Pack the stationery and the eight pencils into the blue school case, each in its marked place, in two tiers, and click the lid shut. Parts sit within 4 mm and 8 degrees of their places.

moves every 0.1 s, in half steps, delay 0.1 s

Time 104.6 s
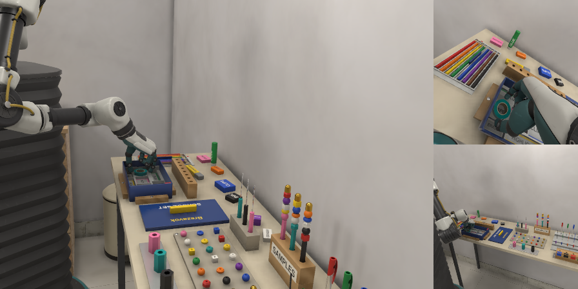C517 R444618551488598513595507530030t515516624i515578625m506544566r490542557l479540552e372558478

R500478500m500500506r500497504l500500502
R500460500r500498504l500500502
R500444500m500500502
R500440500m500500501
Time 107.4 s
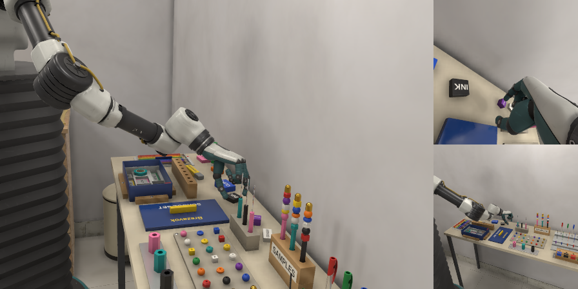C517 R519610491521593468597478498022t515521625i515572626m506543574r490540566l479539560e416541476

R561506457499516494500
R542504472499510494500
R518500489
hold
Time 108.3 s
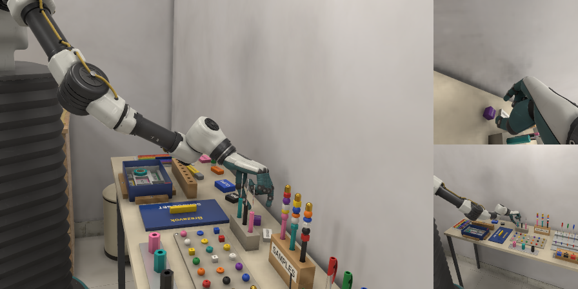C517 R529612484521592466596474491022t515521625i515572626m506543574r490540566l479539560e421545487

R496494503
hold
hold
hold
R498514500500502500500
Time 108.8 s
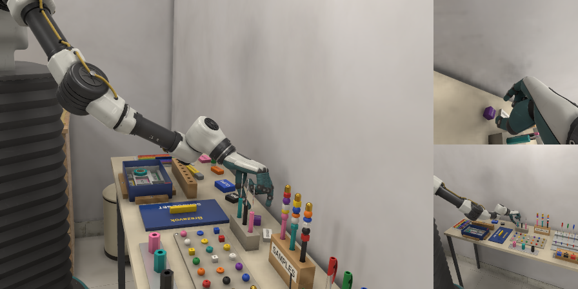C517 R529612484521592466596474491022t515521625i515572626m506543574r490540566l479539560e421545486

R498532498
R496540501
R496534503
R496520503
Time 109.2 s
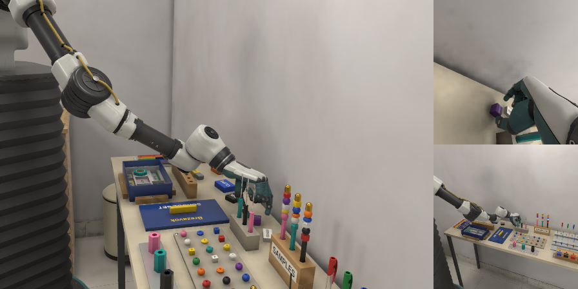C517 R529618483521592466596474490022t515521625i515572626m506543574r490540566l479539560e421548491

hold
R498496500500500500500
hold
hold
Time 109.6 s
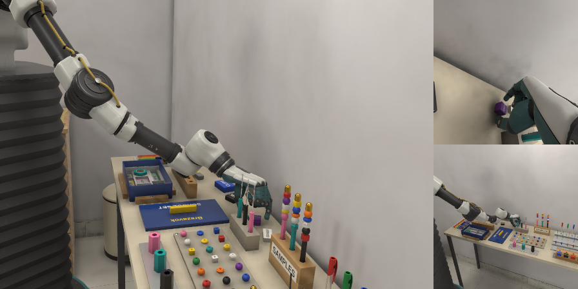C517 R529620483521592466596474490022t515522625i515572626m506543574r490540566l479539560e422549495

Rt500513500i500488500
hold
Rt500507500i500492500
Rt501505498i501495498m500500499r500500499l500500499
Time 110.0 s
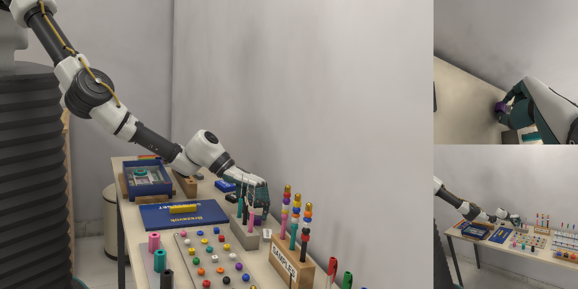C517 R529621483521592466596475490009t515530625i515565626m506543574r490540566l479539560e422549495

Rt501509497i502490497m500500497r500500497l500500497
Rt501512496i502489496l501500497
R498482502m500500497r500500497
R496462503500502500500t501512497i501489497m500500497r500500497l501501498
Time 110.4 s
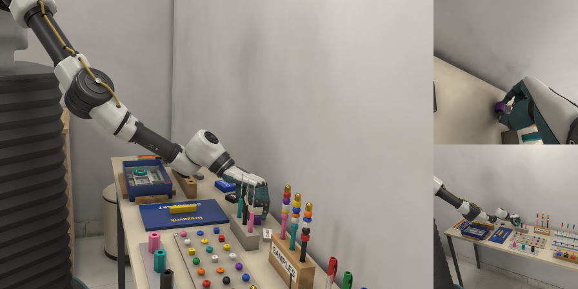C517 R529620483521592466596475490008t515531624i516563625m506543571r490540563l479539557e421549494

R483448521500510498500m500500497l500500498
R461448556499524494500m500500497r500500497l500500498
R438454588496538491500m500500497r500500497l500500498
R428462608496546487500
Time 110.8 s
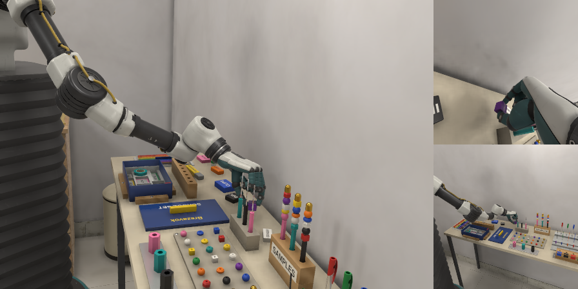C517 R522611492519591463593471476008t515531624i515563625m507544568r490540560l479540554e417549489

R423466617494550487500m500500497r500501497l500501498
R423468617494550487500
R426470619492550487500
R426470619490552488500m500501498r499501499l500501499
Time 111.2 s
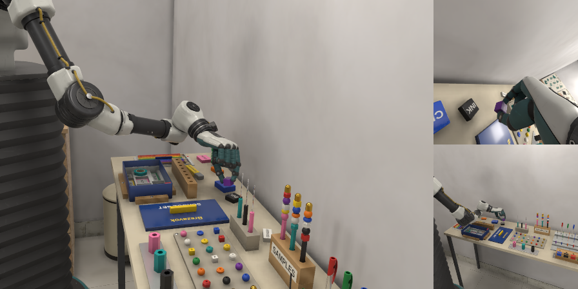C517 R508605512514588455579462451008t515531624i515563625m507544565r490541557l479541552e413558502

R427470615490550490500
R430472608490546492500
R439476592491540494500r500502499
R456480571493530495500
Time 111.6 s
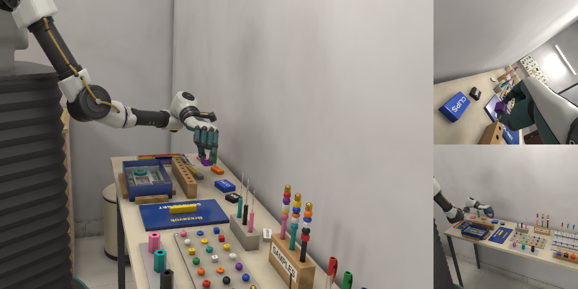C517 R492599536503584445553452430008t515531624i515563625m507545563r490542556l478542551e411563535

R474486539495518497500
R489494516
R494496503
hold
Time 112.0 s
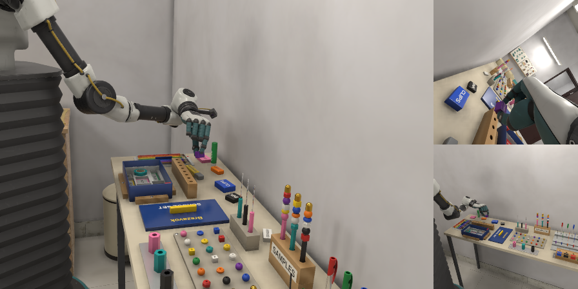C517 R489598541500583444547450427008t515531624i515563625m507545563r490543556l478542551e411561541

hold
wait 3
R498498498
hold
hold
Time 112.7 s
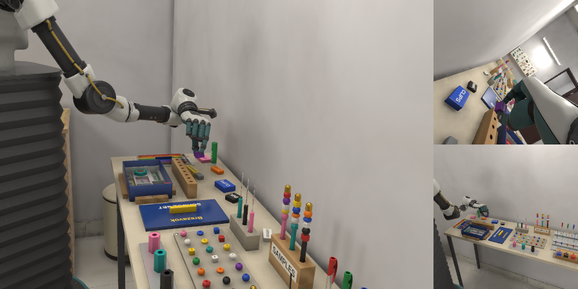C517 R489598541500583444547450427008t515531624i515563625m507545563r490543556l478542551e411562541

hold
B499503497
B495511487
B490522473
B485534460
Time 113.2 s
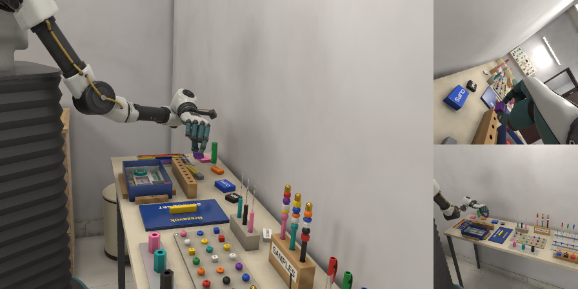C517 R487599538498583444545451426008t515531624i515563625m507545563r490543556l478542551e406562540

R488490500 B481542451
B479546446
B480546445
B482543450
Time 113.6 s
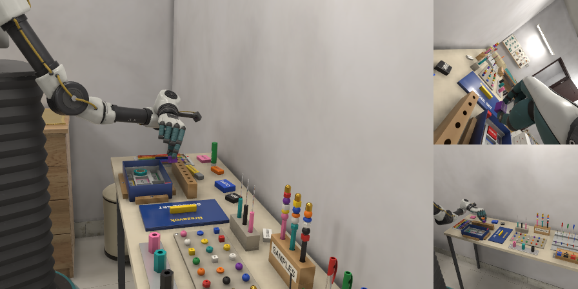C517 R463597523491583444534450420008t515531624i515563625m507545563r490543556l478542551e385562536

B485537457
B489525469
B494513483
hold
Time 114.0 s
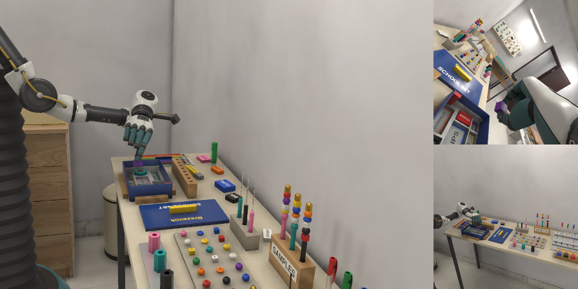C517 R446597514485583446526450417008t515531624i515563625m507545563r490543556l478542551e373561535

hold
hold
hold
hold
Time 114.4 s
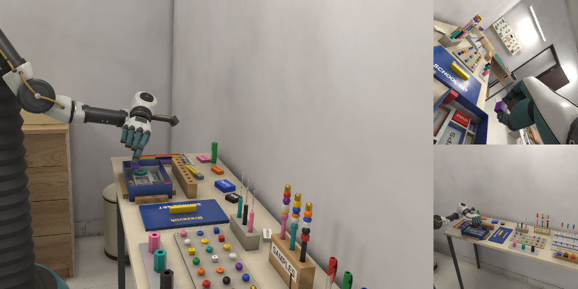C517 R447598512484583446525451417008t515531624i515563625m507545563r490543556l478542551e372561535

hold
hold
hold
hold
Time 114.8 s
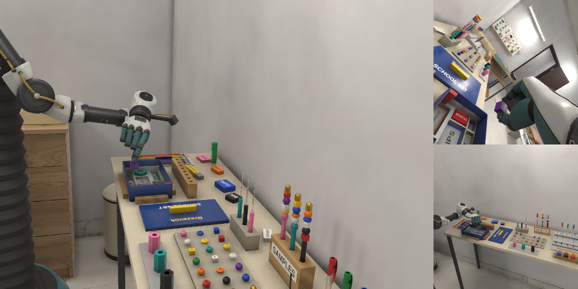C517 R446598513484583446525450417008t515531624i515563625m507545563r490543556l478542551e371561535

hold
R497514505
R497532507
R497540507500498500500
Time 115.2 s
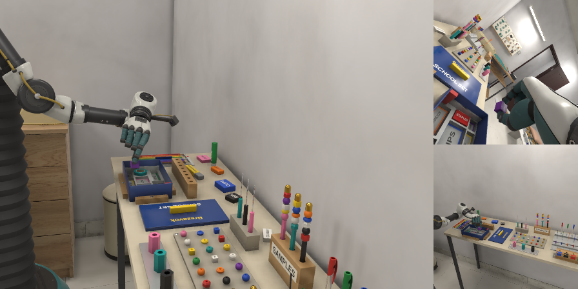C517 R446599513484583446525450417008t515531624i515563625m507545563r490543556l478542551e371561536

R499534506
R499520504
R498506502
hold
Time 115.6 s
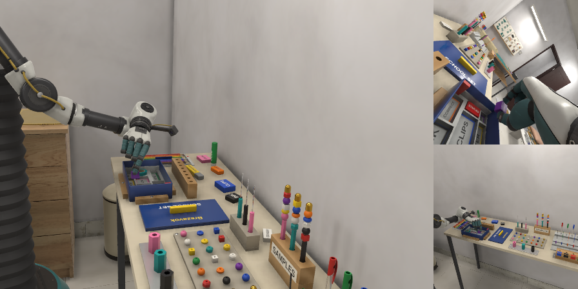C517 R446607514485583446526450417008t515531624i515563625m507545563r490543556l478542551e372561538

hold
R496514499498498500500
R493530497
R493542497
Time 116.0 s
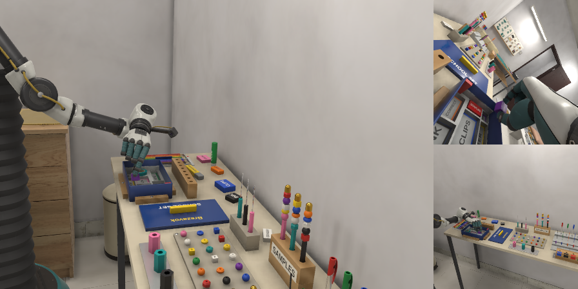C517 R446610514485582445527450418008t515531624i515563625m507545563r490543556l478542551e372561539

R496540499
R496530499
R496518501
hold
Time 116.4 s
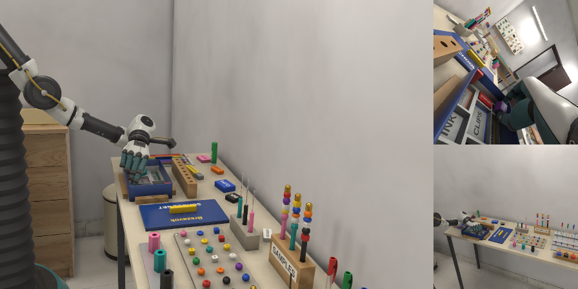C517 R445617513485582445527450418008t515531624i515563625m507545563r490543556l478542551e374559541

hold
hold
hold
Rt500509498i502491498
Rt500503499i501497499
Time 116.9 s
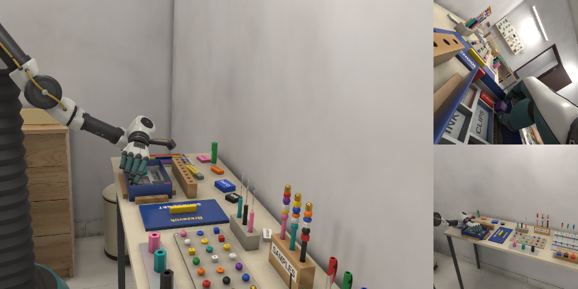C517 R445617514485582445527450418008t515531624i515563625m507545563r490543556l478542551e374559542

Rt500499500i500501500
Rt500497500i499503500
Rt500497500i499503500
hold
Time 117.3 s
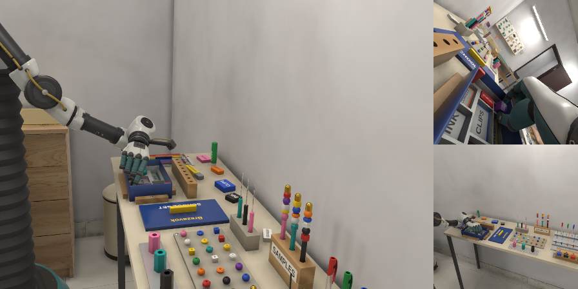C517 R445617514485582445527450418011t515529625i515565626m507545563r490543556l478542551e374559542

Ri500502500
hold
hold
hold
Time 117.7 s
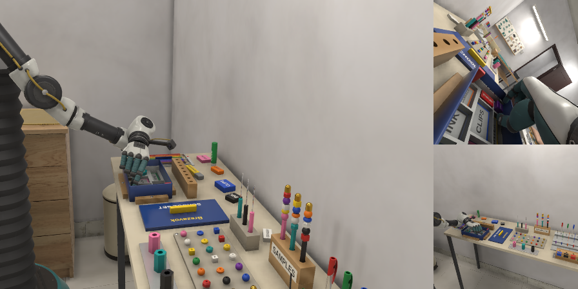C517 R445617514485582445527450418014t515527624i515567625m507545563r490543556l478542551e374559542

R498496502
hold
R498494502m500500501
R498484500m500499505r500499502l500498504
R498470500i500499500m500498507r500498506l500499504
R498452502m500499507r500499504l501497504
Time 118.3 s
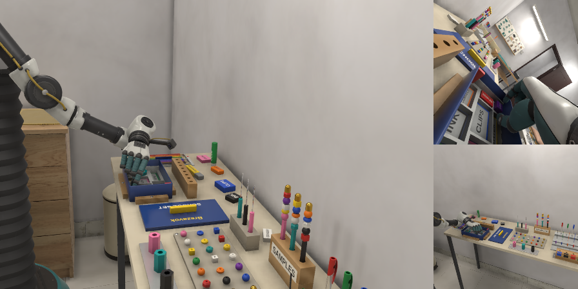C517 R445617514485582445527450418014t515527624i515568626m507544565r490543556l478541552e374559541

R499440504m500500505r500499506l501498503
R498444502m499501504r500499505l501499503
R498458502
R498476500
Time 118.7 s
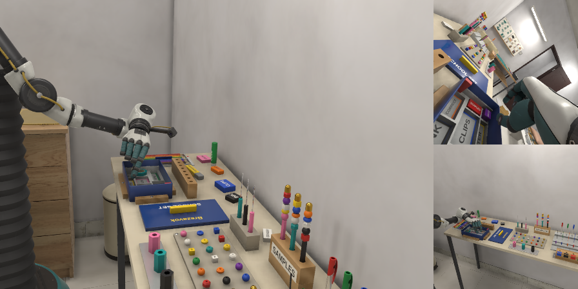C517 R446607514485582445527450418013t515527624i515567626m507543572r490541564l479538557e371561538

Rm500500501r500500501l500500501
Rl500500501
hold
hold
R498484502t500488500i500511500
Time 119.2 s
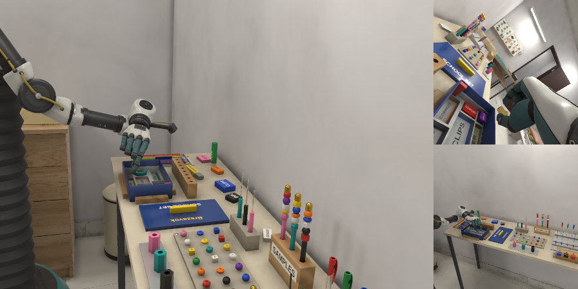C517 R446604514485582445527450418013t515527624i515567626m506543574r490540566l478539559e371561537

R498472502t500481500i500519500
R498466500
R498470498
R498480500
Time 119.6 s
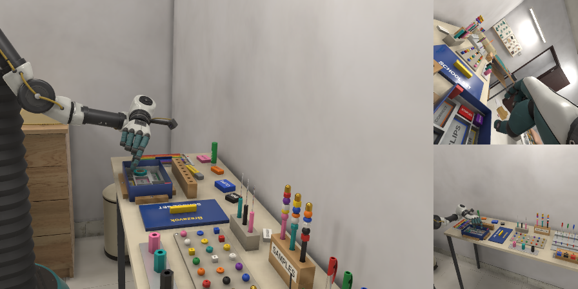C517 R446599514485582445526450418039t515510625i515585626m506543574r490540566l478539559e371562536

R496490501
hold
hold
hold
B500499501
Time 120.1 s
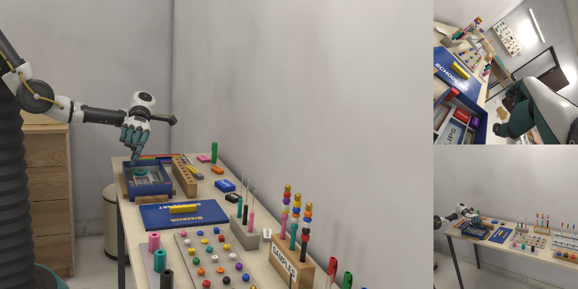C517 R446598514485582445527450418042t515508624i515586626m506543574r490540566l478539559e371562536

B499495506
B498488512
B497481519
B496475524
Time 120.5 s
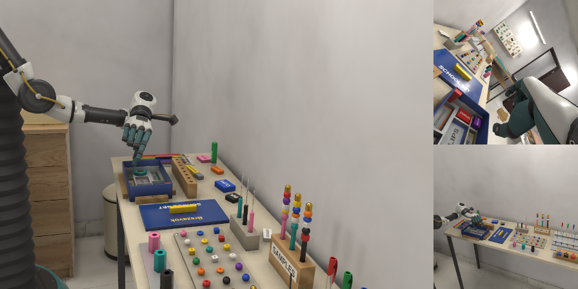C517 R448598515486582444528449418042t515508624i515586626m506543574r490540566l478539559e372562535

B495469530
B495464535
B494459541
B494456545
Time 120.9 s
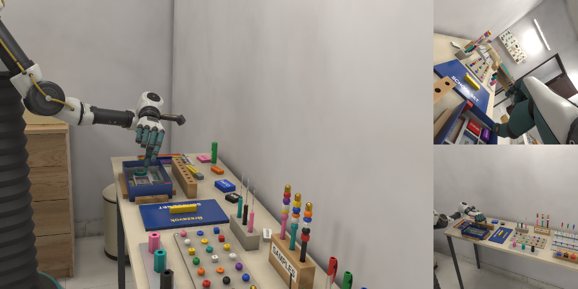C517 R458598516491582444536450421042t515508624i515586626m506543574r490540566l478539559e380562530

R498496502 B493453547
B493451549
B493449550
B494450550
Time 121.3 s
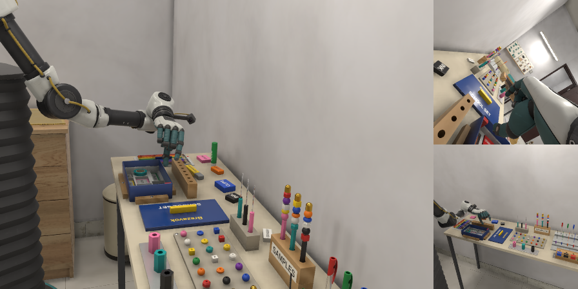C517 R472598520499582443546450427042t515508624i515586626m506543574r490540566l479539559e393562523

B494450550
B494451549
B494454545
B494457542
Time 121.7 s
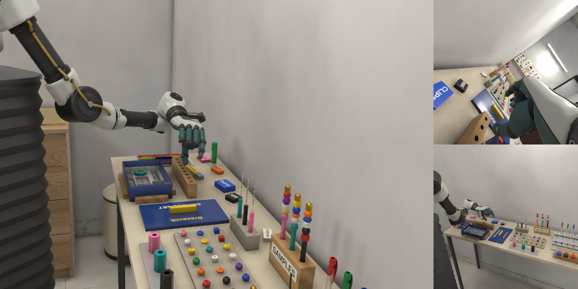C517 R489598527508582444557450435042t515508624i515586626m506543574r490540566l478539559e411562517

B494463538
B495467534
B496471529
B497477522
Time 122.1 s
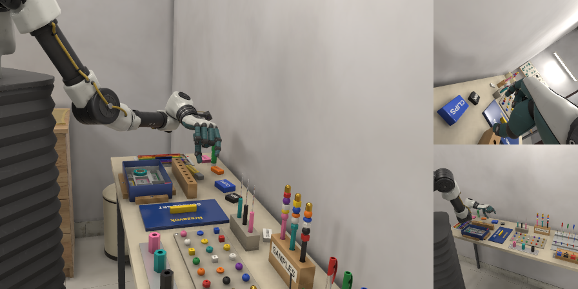C517 R497598532513582444563450440042t515508624i515586626m506543574r490540566l478539559e419562516

B497484516
B498490510
hold
hold
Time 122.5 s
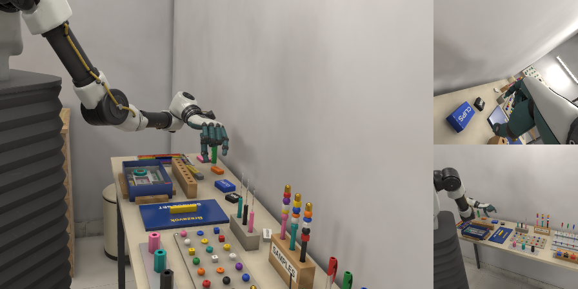C517 R501598534515582445565450443042t515508624i515586626m506543574r490540566l479539559e425562515

hold
hold
hold
hold
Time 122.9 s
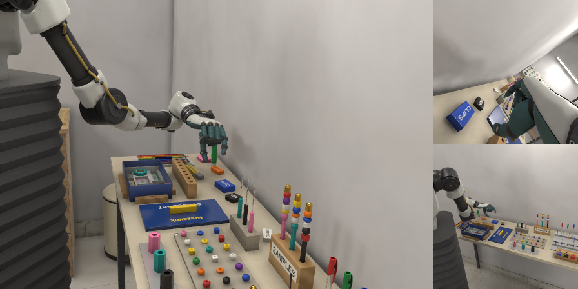C517 R501598535515582445565450443042t515508624i515586626m506543574r490540566l479539559e425562515

hold
hold
hold
R497498505500488502500
R497500509501476504500
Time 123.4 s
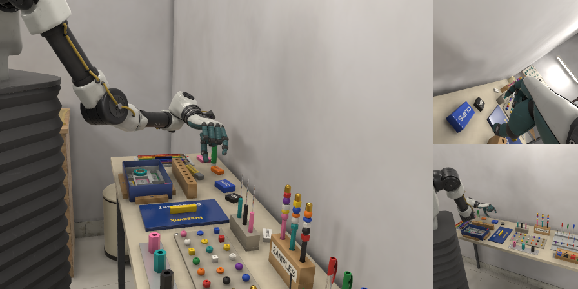C517 R501598535516582445565450443042t515508624i515586626m506543574r490540566l479539559e425562514

R497504515503458508500
R496506521504444509500
R496508525502432512500
R497510529500426514500
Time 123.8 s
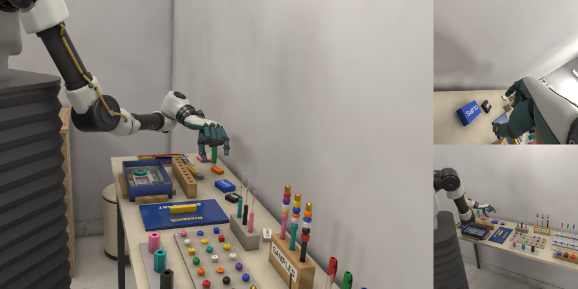C517 R501599538525584452580454462042t515508624i515586626m506543574r490540566l479539559e420566507

R499510531499424514500
R499510531497424515500
R499510531494424513500
R499510531494424511500
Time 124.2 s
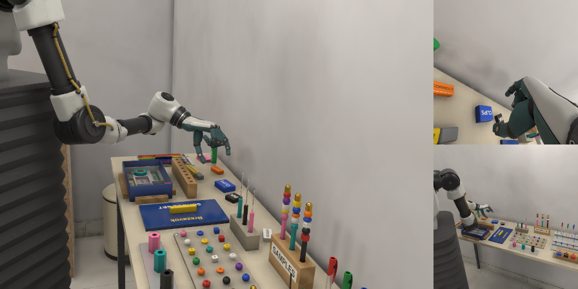C517 R502602545538587469592465515042t515508624i515586626m506543574r490540566l479539559e416569488

R499512531492422512500
R501512530490424510500
R501512530489424508500
R502512532487422508500
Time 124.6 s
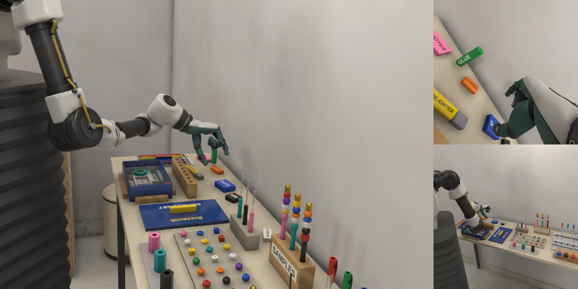C517 R502605551544588483577473558042t515508624i515586626m506543574r490540566l479539559e418568478

R502510532487422506500
R504510532487422504500
R503512530486426500500
R503512528486428500500
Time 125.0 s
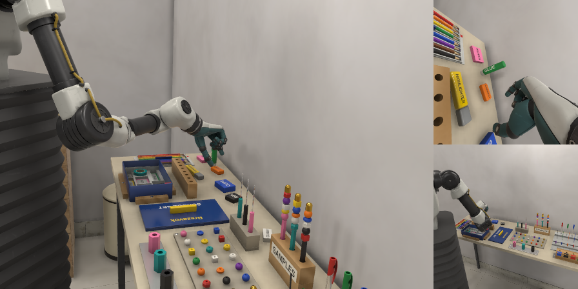C517 R502608559545589501531484594042t515508624i515586626m506543574r490540566l479539559e429562471

R503510528486428499500
R503508530487430496500
R503510528489432496500
R503508528489434496500
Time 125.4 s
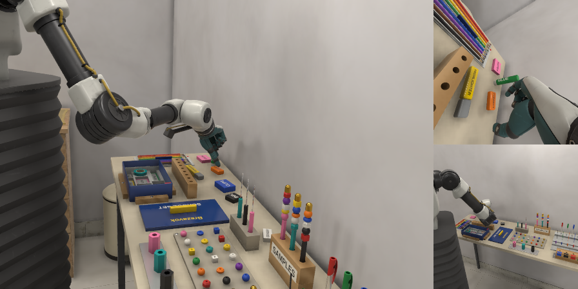C517 R503611564544589512488492599042t515508624i515586626m506543574r490540566l479539559e437558473

R502504522491444494500
R499502518495458495500
R497502509498474498500
hold
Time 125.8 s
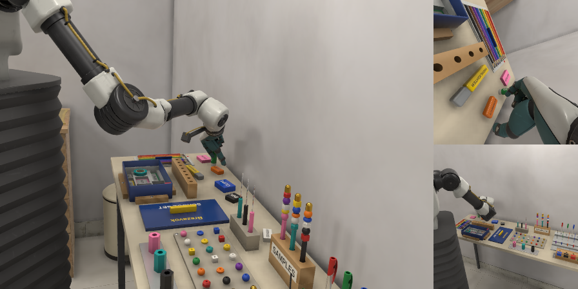C517 R504613570540588525449499586042t515508624i515586626m506543574r490540566l479539559e445554483

hold
R498496500
hold
R498500500500500498500
R498516500
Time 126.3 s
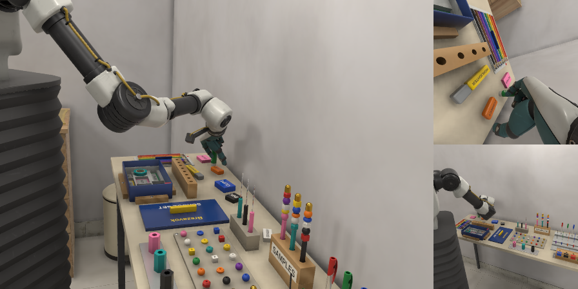C517 R503613570539588525447499585042t515508624i515586626m506543574r490540566l479539559e445554483

R498532500498500498500
R498538500
R500534500
R498520500
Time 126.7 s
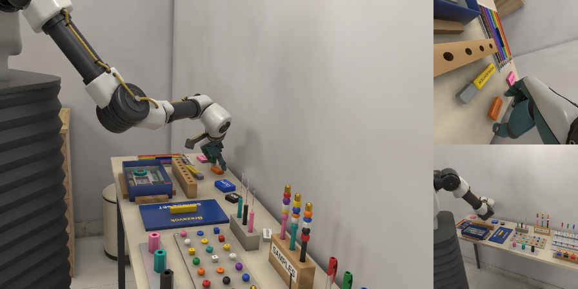C517 R504620570540588524447501585042t515508624i515586626m506543574r490540566l479539559e443556487

hold
hold
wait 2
Rt500507500i500494500
Rt500512500i500489500
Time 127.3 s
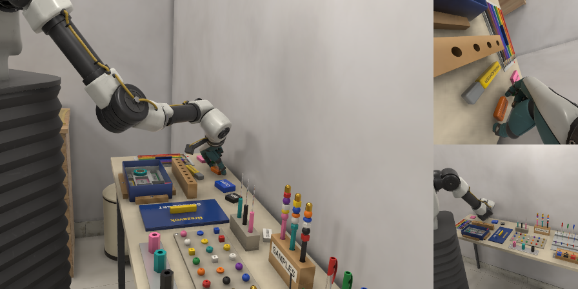C517 R504622570540588524447501585042t515508624i515586626m506543574r490540566l479539559e443556488

Rt500512500i500489500
Rt500501500i500498500
Rt500504499i500495499m500500498r500500499l500501499
Rt501509498i501490498m500500497r500500497l501500497
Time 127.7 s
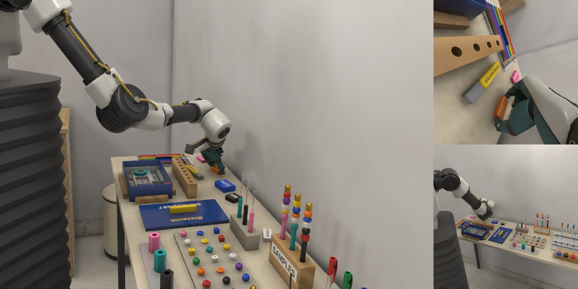C517 R504622570540588524447501585030t515516625i515578626m506543574r490540566l479539559e443556487

R498492500t501510499m500500497l501501497
R498476498t501512499i501489499m500500497r500500497
R493458493500502498500m500500497r500500497l501501498
R473446472497506494500i501489499m500500497l500500498
